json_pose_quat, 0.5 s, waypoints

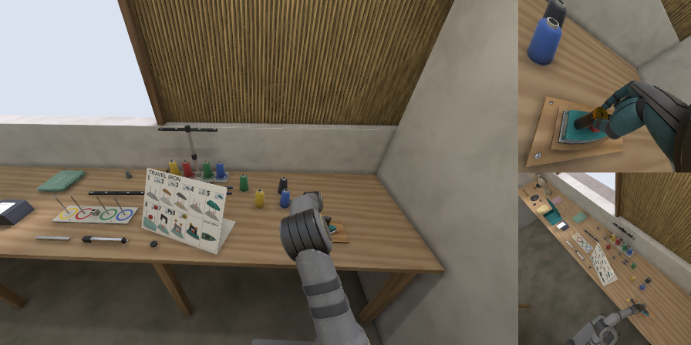R 627 -50 898, 0 0 -100, 84 -55 0, 8, tips 11 28 103, 13 58 104, 6 38 53. Base. Camera 28 163 1575, 80 3 -59, 4 -100 0
{"arm": {"position": [0.627, -0.050, 0.898], "rotation": [0.001, 0.879, 0.476, 0.000], "gripper": 0.008, "thumb": [0.011, 0.028, 0.103], "index": [0.013, 0.058, 0.104], "middle": [0.006, 0.038, 0.053]}, "base": [0.000, 0.000, 0.000]}

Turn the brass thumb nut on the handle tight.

{"arm": {"position": [0.627, -0.050, 0.900], "rotation": [0.001, 0.901, 0.434, 0.000], "gripper": 0.000, "thumb": [0.025, 0.069, 0.073], "index": [0.027, 0.009, 0.069]}}
